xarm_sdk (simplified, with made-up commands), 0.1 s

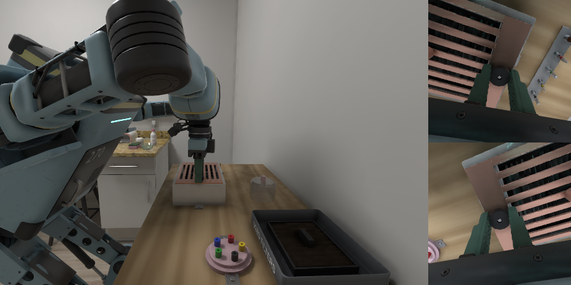R 428 -101 884, 0 0 -100, 14 99 0, 25. L 431 87 886, 1 0 -100, -8 100 0, 25. Base. Camera 424 -684 1093, 8 98 -18, 100 -8 2
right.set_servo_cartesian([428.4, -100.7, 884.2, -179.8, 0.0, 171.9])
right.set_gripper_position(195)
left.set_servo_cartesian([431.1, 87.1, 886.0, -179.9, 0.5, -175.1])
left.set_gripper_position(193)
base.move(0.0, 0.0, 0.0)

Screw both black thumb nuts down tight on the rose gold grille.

right.set_servo_cartesian([428.7, -100.8, 884.2, -179.9, 0.0, 177.3])
right.set_gripper_position(0)
left.set_servo_cartesian([431.1, 87.2, 886.0, -179.9, 0.5, -169.9])
left.set_gripper_position(0)
